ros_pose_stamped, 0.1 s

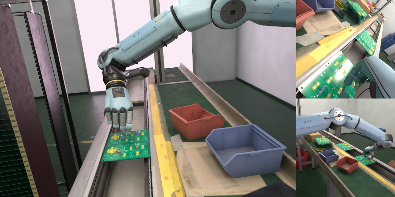R 744 450 20, -6 12 -99, -85 52 11, 7, tips 17 31 106, 18 61 108, 7 45 65, -10 43 58, -21 41 53. Camera 272 809 302, 68 -67 -30, -72 -69 -10
pose: {position: {x: 0.7440, y: 0.4496, z: 0.0197}, orientation: {x: -0.487, y: 0.871, z: 0.068, w: 0.006}}
gripper: {position: 0.0070}
thumb: {thumb_x: 0.0172, thumb_y: 0.0305, thumb_z: 0.1063}
index: {index_x: 0.0183, index_y: 0.0605, index_z: 0.1075}
middle: {middle_x: 0.0066, middle_y: 0.0446, middle_z: 0.0650}
ring: {ring_x: -0.0098, ring_y: 0.0425, ring_z: 0.0578}
little: {little_x: -0.0214, little_y: 0.0408, little_z: 0.0526}

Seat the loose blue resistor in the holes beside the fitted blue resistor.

pose: {position: {x: 0.7378, y: 0.4479, z: 0.0180}, orientation: {x: -0.442, y: 0.896, z: 0.011, w: -0.052}}
gripper: {position: 0.0042}
thumb: {thumb_x: 0.0169, thumb_y: 0.0314, thumb_z: 0.1053}
index: {index_x: 0.0189, index_y: 0.0572, index_z: 0.1059}
middle: {middle_x: 0.0066, middle_y: 0.0445, middle_z: 0.0651}
ring: {ring_x: -0.0098, ring_y: 0.0426, ring_z: 0.0577}
little: {little_x: -0.0210, little_y: 0.0416, little_z: 0.0520}
